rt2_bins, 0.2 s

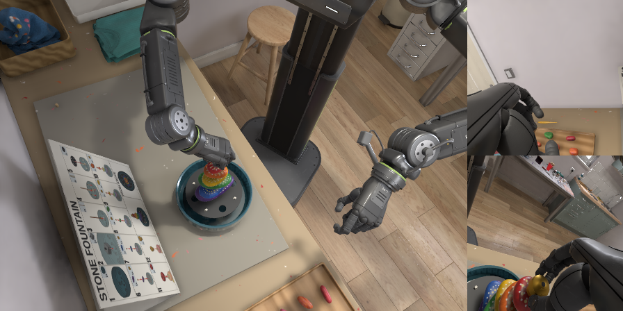R 526 6 269, -3 1 -100, -59 81 2, 21, tips 13 21 104, 20 56 106, 6 55 105, -8 33 55, -18 33 50. L 549 304 379, 40 -34 -85, -91 -25 -33, 20, tips 13 -16 91, 14 -62 91, 5 -37 62, -9 -34 56, -18 -33 50. Base. Camera 884 227 1068, -43 -21 -88, -55 83 7

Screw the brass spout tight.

0 128 128 128 127 127 104 238 128 130 127 128 127 128 128 127 127 128 128 127 128 128 127 128 128 128 128 128 128 190 128 128 128 128 128 128 128 128 128 128 128 128 128 128 128 128 128 128
